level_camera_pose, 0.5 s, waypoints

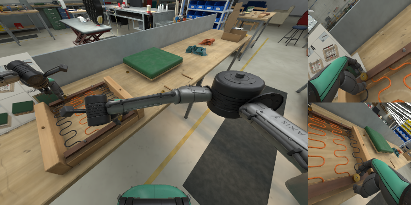R -151 385 265, 0 100 3, -2 -3 100, 34, tips 15 23 124, 24 71 125, 6 71 125, -10 40 66, -21 39 59. L -499 377 402, -3 100 1, 67 3 -74, 34, tips 15 -22 125, 23 -72 125, 6 -71 125, -10 -40 66, -21 -40 59. Base. Head 0 38. Camera 466, 0 73 68, 100 0 0
R462596316500600503498497600034t500500500i500500500m500500500r500500500l500500500 L375594350497600501567503426034t500500500i500500500m500500500r500500500l500500500 B500500500 E500500

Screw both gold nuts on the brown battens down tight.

L375589350497600501567503426034m500499500
